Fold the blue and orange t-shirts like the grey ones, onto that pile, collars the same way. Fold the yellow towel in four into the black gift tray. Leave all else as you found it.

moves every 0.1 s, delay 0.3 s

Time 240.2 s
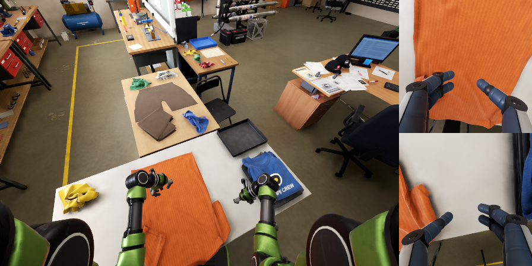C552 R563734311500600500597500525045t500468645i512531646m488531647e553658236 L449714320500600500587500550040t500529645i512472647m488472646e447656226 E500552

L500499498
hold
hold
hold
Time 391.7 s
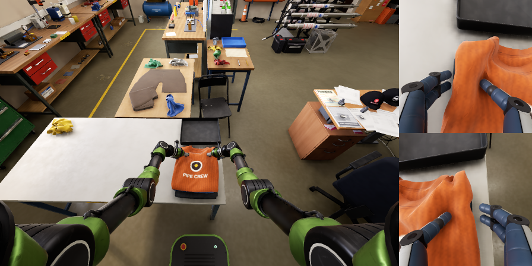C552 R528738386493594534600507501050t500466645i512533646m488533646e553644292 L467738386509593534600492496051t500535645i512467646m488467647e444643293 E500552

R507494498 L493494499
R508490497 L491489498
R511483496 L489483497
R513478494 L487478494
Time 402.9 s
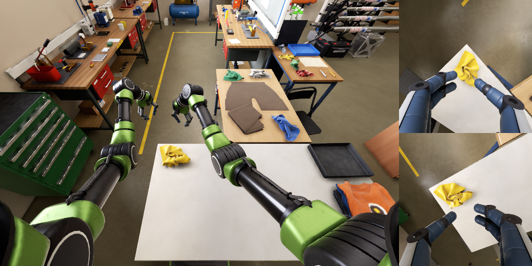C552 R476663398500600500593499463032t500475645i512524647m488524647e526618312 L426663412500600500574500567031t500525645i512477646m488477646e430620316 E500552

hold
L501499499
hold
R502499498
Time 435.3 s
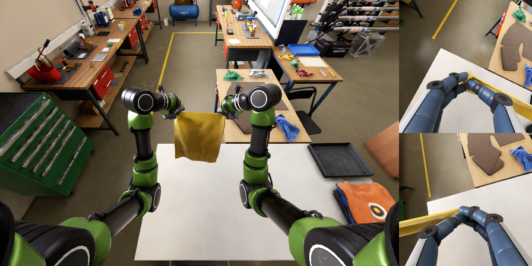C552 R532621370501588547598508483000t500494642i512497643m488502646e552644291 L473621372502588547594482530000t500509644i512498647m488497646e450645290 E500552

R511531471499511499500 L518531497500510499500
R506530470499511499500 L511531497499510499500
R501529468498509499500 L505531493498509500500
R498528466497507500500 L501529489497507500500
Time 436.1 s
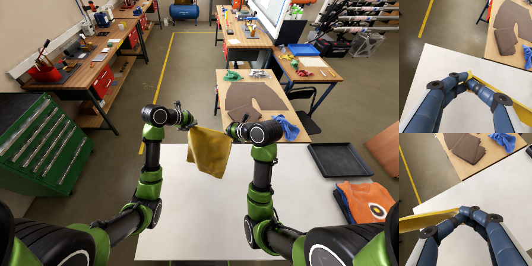C552 R540640352513589544592507461000t500494642i512497643m488502646e554656263 L486640370513589544598481511000t500509644i512497647m488497646e451651279 E500552

R492525465496504501500 L494525469496504501500
R491525465496504501500 L494525469496504501500
R491525466496503501500 L493526469496503502500
R491526466496503502500 L493527470496503502500
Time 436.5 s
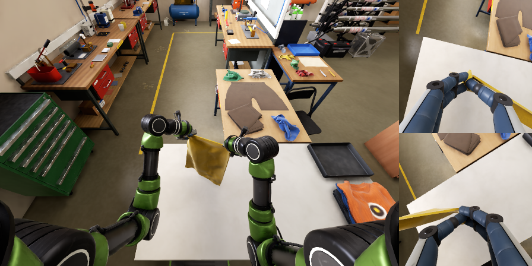C552 R538649341514591539589506455000t500494642i512497643m488502646e554658248 L485649362514591540598482506000t500509644i512497647m488497646e449654270 E500552

R491527467496502502500 L492527470496502502500
R490528467496501502500 L491527470496501502500
R489528468496500502500 L489528469496500502500
R488528469496500502500 L488528469496500502500
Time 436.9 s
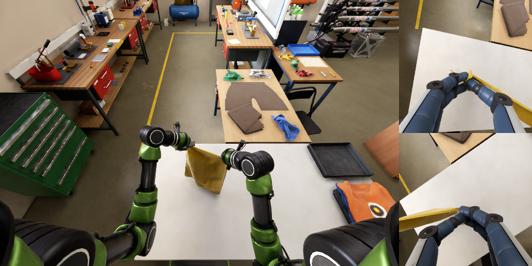C552 R535658330514593535587505452000t500494642i512497643m488502645e557658234 L483658352514593535599484503000t500509644i512497647m488497646e447656260 E500552

R488528469496500502500 L487528469496500501500
R488528470496500502500 L487528469495500501500
R488528470496500502500 L487528469495500502500
R487528470496500502500 L486528469496500502500
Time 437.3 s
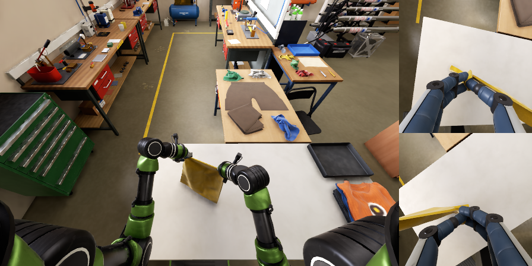C552 R532667320512595530587505451000t500494642i512497643m488502645e561655221 L479667342512594531599486503000t500509644i512497647m488497646e445658249 E500552

R487527469496500502500 L486527468496500502500
R488527468496500502500 L487527468496500502500
R488527467496500502500 L487526468496500502500
R488527467496500501500 L487526468496500502500
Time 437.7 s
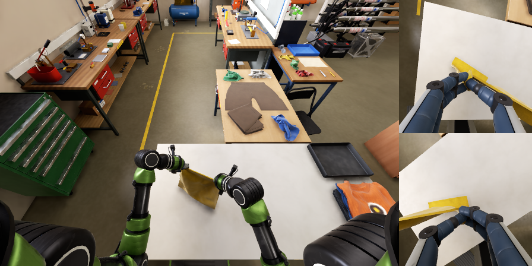C552 R527677310510596526587504450000t500494642i512497643m488502645e568652212 L475677332511596526599488503000t500509644i512497647m488497646e444658238 E500552

R488526468496500501500 L487526467496500502500
R488526468496500501500 L487526467496500502500
R488526468496500502500 L487526467496500502500
R487526467496500502500 L487526468496500502500
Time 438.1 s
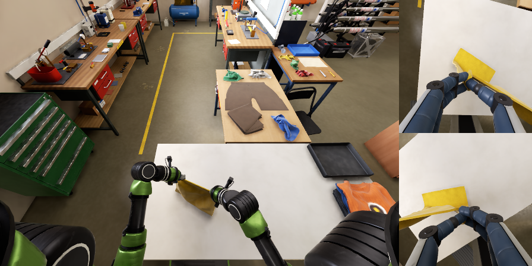C552 R523686300509597522587503450000t500494642i512497643m488502645e577648206 L471686322509597522599490504000t500509644i512497647m488497646e444656226 E500552

R487526466495500502500 L487526467496500502500
R487524468495500502500 L487524469496500502500
R491517477 L491517477
hold
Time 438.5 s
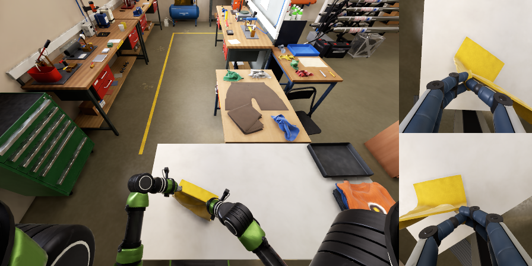C552 R519695290507598517587503450000t500494642i512497643m488502645e588644207 L466695311507598517600492504000t500509644i512497647m488497646e444654215 E500552

hold
hold
L499500500
hold
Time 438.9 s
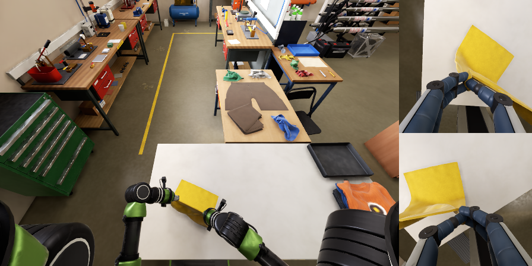C552 R515701281505599513587502450000t500494642i512497643m488502645e595643212 L463701303506599514600494504000t500509644i512497647m488497646e446651208 E500552

hold
hold
L498500501
L498501501
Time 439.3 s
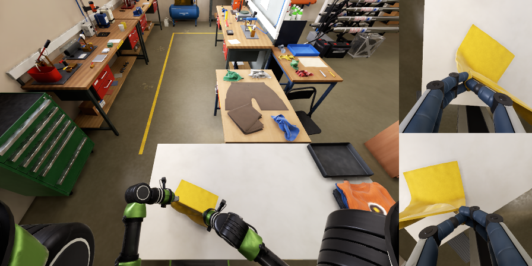C552 R515701281505599513587502450000t500494642i512497643m488502645e595643212 L463701303505599514600494504000t500509644i512497647m488497646e446651208 E500552

hold
hold
hold
hold
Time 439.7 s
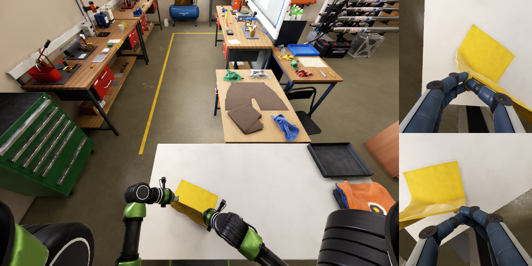C552 R515701281505599513587502450000t500494642i512497643m488502645e595643212 L463702303505599514600494504000t500509644i512497647m488497646e446651208 E500552

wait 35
R489506500 L490506502499501500500
R480513502499499500500 L481512504499502500500
R475521504498498500500 L477521509499503500500
R478526506 L480527513498503501500
R487530509498499500500 L488531517
R496532512498500501500 L497532519498502502500
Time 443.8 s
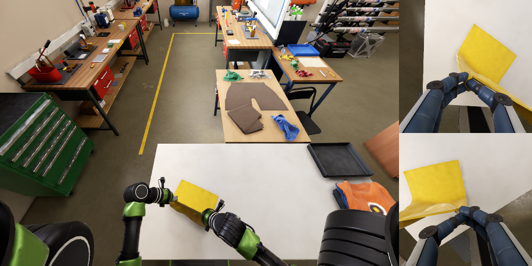C552 R512703282505599513587502450000t500494642i512497643m488502645e594644215 L460703304506599513600494504000t500509644i512497647m488497646e448652210 E500552

R504531516498500501500 L505531521498501501500
R510530519498500501500 L510529522498501501500
R513529522498500501500 L512528522498500501500
R514528525 L513527523
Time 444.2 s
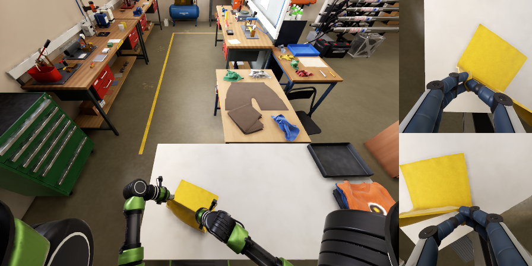C552 R507713284505599511588501452000t500494642i512497643m488502645e587648217 L456714309505599511600495500000t500509644i512497647m488497646e448655219 E500552

R515528526498500501500 L513527524499499501500
R514527526 L513526524499500501500
R514527525498500501500 L513527524498500501500
R513527525 L513527524
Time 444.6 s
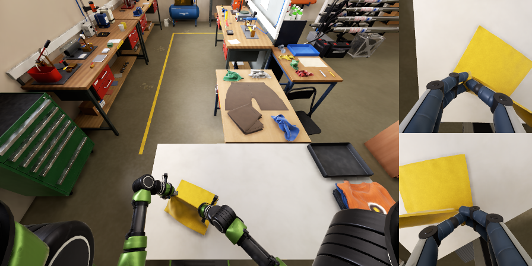C552 R511722291504600509588501452000t500494642i512497643m488502645e581650215 L459723316504600508600496500000t500509644i512497647m488497646e446656226 E500552

R513528525499500501500 L513527525
R513527525499500501500 L512527525499500501500
R513527525499501501500 L512527525
R512527525499501501500 L511527525499500501500
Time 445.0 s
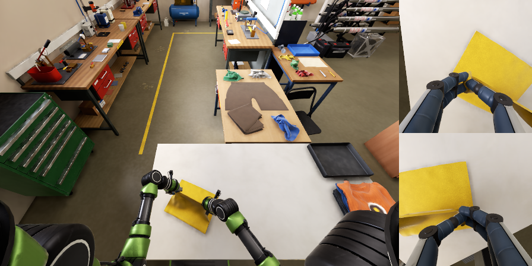C552 R516732300503600506588500452000t500494642i512497643m488502645e569653217 L464733325503600506600497500000t500509644i512497647m488497646e445658239 E500552

R512527525498500501500 L512527525498500501500
R512527525498500501500 L512526526
R513526526497500501500 L512526526497500501500
R512525525497500501500 L511524524497500501500
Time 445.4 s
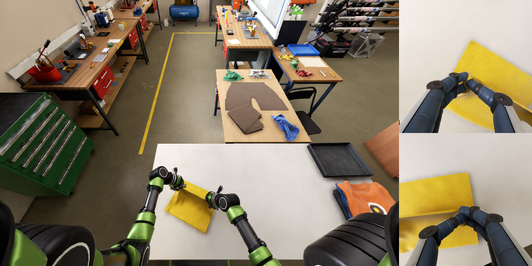C552 R520742309502600504588501452000t500494642i512497643m488502645e562656224 L468742333502600504600498500000t500509644i512497647m488497646e445658251 E500552

R509517517 L508516517
R505509508
hold
hold
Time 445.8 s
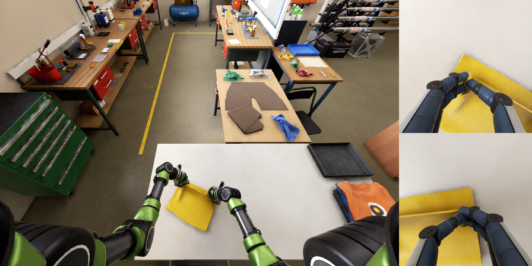C552 R523750316500600501588500452000t500494642i512497643m488502645e558657231 L471750341501600501600499500000t500509644i512497647m488497646e446656263 E500552

hold
hold
hold
hold
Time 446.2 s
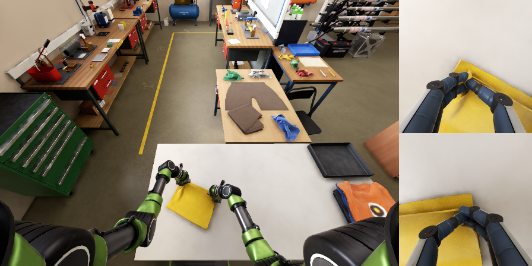C552 R524752318500600500588500452000t500494642i512497643m488502645e557658234 L473752343501600500600499500000t500509644i512497647m488497646e447655267 E500552

L500500500
hold
hold
hold
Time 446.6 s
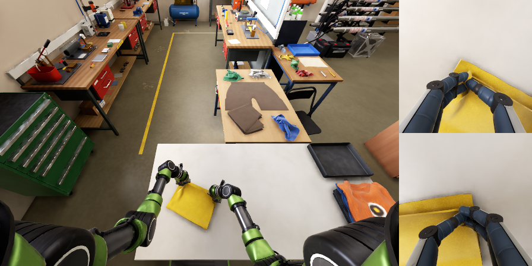C552 R524752318500600500588500452000t500494642i512497643m488502645e557658234 L473752343501600500600499500000t500509644i512497647m488497646e447655267 E500552

hold
hold
hold
hold
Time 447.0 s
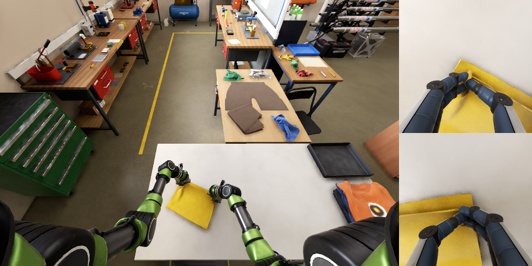C552 R524752319500600500588500452000t500494642i512497643m488502645e557658234 L473753343501600501600499500000t500509644i512497647m488497646e447655267 E500552

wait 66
R500499500
R501500502 L501500502
R503500505 L502500505
R504500506 L503500507
R504500507 L503500507
hold
